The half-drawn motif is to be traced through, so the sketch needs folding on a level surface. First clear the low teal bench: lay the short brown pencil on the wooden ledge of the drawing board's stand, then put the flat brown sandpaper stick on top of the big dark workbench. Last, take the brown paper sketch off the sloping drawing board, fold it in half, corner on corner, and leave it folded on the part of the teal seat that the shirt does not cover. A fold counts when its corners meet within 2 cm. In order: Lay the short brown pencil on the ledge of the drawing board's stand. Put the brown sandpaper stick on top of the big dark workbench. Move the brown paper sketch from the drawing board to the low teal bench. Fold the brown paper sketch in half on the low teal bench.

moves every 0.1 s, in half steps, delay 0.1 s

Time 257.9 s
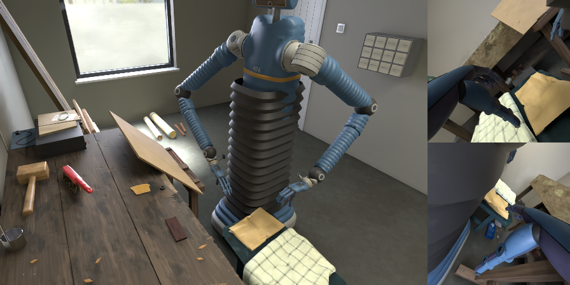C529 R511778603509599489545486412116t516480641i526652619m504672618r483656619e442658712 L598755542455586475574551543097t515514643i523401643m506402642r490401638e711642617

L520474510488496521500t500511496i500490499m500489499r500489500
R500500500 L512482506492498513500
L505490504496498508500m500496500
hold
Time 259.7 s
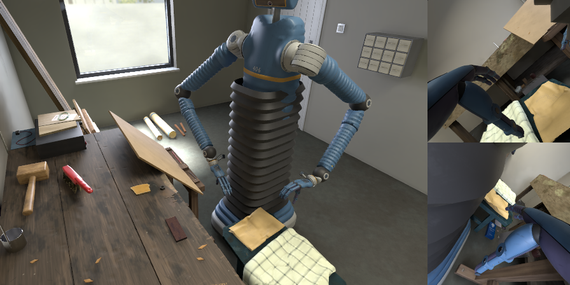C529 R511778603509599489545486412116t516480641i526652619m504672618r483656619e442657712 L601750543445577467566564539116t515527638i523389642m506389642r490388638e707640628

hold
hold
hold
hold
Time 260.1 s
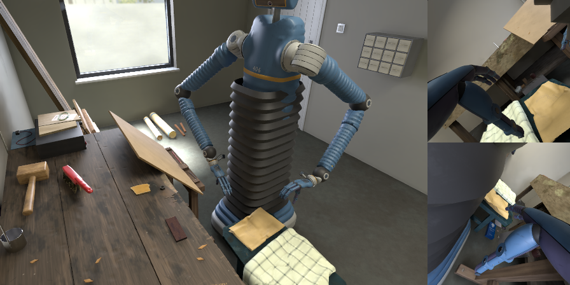C529 R511778603509599489545486412116t516480641i526652619m504672618r483656619e442657712 L601750543445577467566564539116t515527638i523389642m506389642r490388638e707640628

done
